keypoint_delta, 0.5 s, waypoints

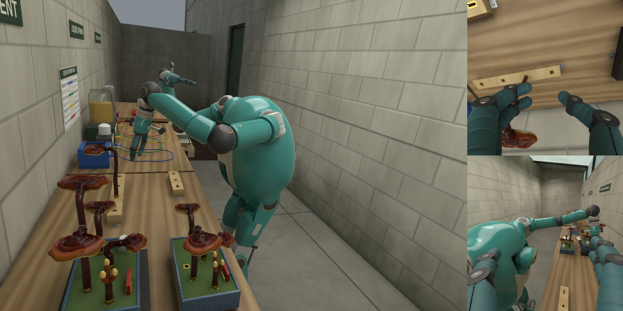R -258 127 1474, 54 7 -84, -84 -2 -55, 126, tips 0 -75 146, 12 74 147, -12 74 147. L -326 354 979, -24 97 1, 5 2 -100, 37, tips 0 28 145, 12 -27 146, -12 -27 147. Base. Camera 616, 3 31 95, 100 -10 0

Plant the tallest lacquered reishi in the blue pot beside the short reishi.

R500500500 L410501570493499513521501503t500500500i500499500m500500500 B500500500
